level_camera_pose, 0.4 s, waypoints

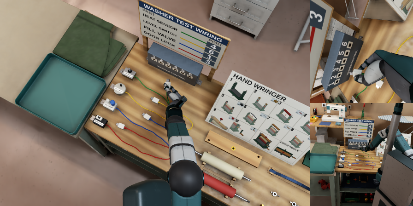R 54 1244 477, -46 18 87, 57 81 13, 5, tips 15 31 124, 17 56 126, 6 45 63. Base. Camera 1337, 0 95 31, 100 0 0
R513811369454518587557581513005t500500500i500500500m500500500 B500500500

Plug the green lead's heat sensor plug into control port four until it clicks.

R515812377479508598522597497000t502515495i502485494
